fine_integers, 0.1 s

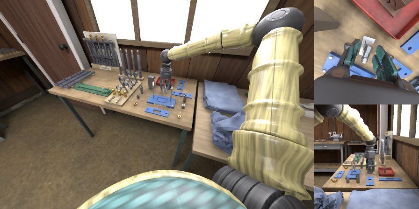R 779 -356 51, -1 0 -100, -35 -94 0, 46. Base. Head -21 42. Camera 128 -32 514, 69 -27 -67, -37 -93 0
77856,-35642,5060,30878,-5566,-71,4592,0,0,0,-3747,7386

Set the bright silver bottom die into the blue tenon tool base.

77832,-35624,4408,30889,-5550,-85,792,-5,1,-2,-3741,7387
